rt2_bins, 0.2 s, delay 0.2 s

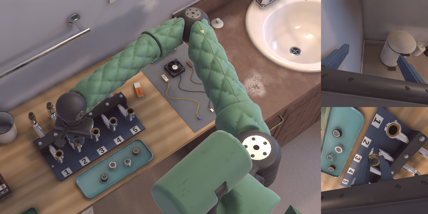R 568 -19 936, 0 0 -100, 83 56 0, 22. L 392 374 663, 82 -21 -53, -30 -95 -8, 110. Camera -104 410 2453, 32 -40 -86, -72 -69 5

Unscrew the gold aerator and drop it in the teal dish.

0 128 128 128 130 129 212 255 128 128 128 128 128 128 0
